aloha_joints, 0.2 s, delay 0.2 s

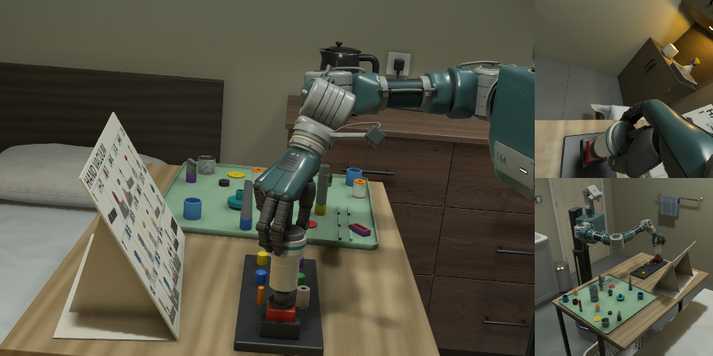R joints 86 11 -81 87 63 -68 38, 574 166 174, 0 1 -100, 77 64 1, 50, tips 16 14 125, 24 80 125, 7 79 125, -10 42 56, -22 42 51. Torso joints 647. Base. Camera 880 1192 615, -24 -92 -31, -97 23 7
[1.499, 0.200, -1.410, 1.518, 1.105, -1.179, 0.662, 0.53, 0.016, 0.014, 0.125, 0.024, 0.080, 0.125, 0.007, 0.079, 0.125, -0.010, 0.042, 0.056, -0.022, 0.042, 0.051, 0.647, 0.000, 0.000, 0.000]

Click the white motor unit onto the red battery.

[1.489, 0.195, -1.421, 1.514, 1.096, -1.182, 0.662, 0.37, 0.018, 0.046, 0.116, 0.023, 0.063, 0.122, 0.006, 0.062, 0.120, -0.010, 0.042, 0.057, -0.021, 0.041, 0.051, 0.647, 0.000, 0.000, 0.000]
